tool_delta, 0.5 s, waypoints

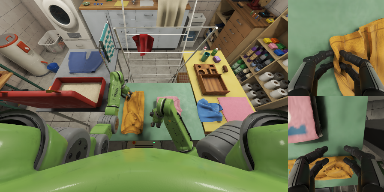R 75 675 168, -11 99 0, -9 -1 -100, 40, tips 19 -28 146, 18 28 147, -18 28 147, -18 -28 147. L -150 764 403, 14 99 -5, 93 -15 -34, 13, tips 19 16 146, 18 -13 145, -18 -14 145, -18 15 145. Base. Head 0 62. Camera 1599, 0 88 47, 100 0 0

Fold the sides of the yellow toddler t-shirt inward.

R500499500500500500501t500501500i500500500m500500500r500500500 L500501503500500500487t500493497i500510497m500510497r500490498 B500500500 E497498
